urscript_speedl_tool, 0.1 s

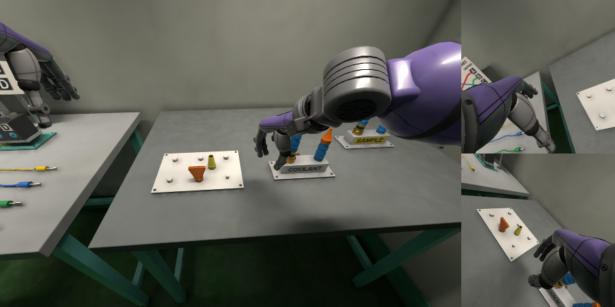R 93 270 308, 0 100 0, -47 0 88, 38, tips 15 20 124, 24 73 125, 6 73 125, -10 41 66. L -316 135 301, 0 100 0, 30 0 -95, 96, tips 15 12 123, 21 -106 124, 4 -106 125, -13 -107 122. Camera 397, 0 64 77, 100 0 0

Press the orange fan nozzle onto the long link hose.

speedl(in_tool([0.187, 0.131, 0.028, 0.01, 0.02, 0.49]), a=5) # right
rq_move(154) # right
set_thumb([0.000, 0.000, 0.000]) # right
set_index([0.000, 0.000, 0.000]) # right
set_middle([0.000, 0.000, 0.000]) # right
set_ring([0.000, 0.000, 0.000]) # right
speedl(in_tool([0.000, 0.000, 0.000, 0.00, 0.00, 0.00]), a=5) # left
rq_move(0) # left
set_thumb([0.000, 0.000, 0.000]) # left
set_index([0.000, 0.000, 0.000]) # left
set_middle([0.000, 0.000, 0.000]) # left
set_ring([0.000, 0.000, 0.000]) # left
